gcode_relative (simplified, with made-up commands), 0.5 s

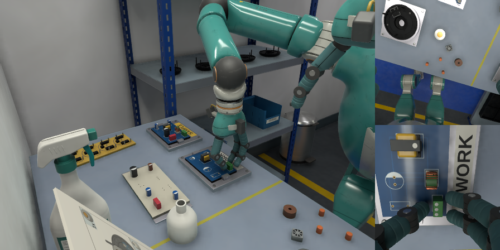R 337 -343 38, -3 1 -100, -98 20 3, 17, tips 0 -18 145, 12 17 146, -12 17 147. L 431 -85 282, 0 0 -100, 0 -100 0, 126, tips 0 75 145, 12 -74 147, -12 -74 147. Camera 828 -15 435, -65 -62 -44, -68 73 -3

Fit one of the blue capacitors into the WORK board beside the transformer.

T1 G91 G1 X59.4 Y-9.1 Z29.7 A-0.6 B-0.8 C-15.2 S18.1
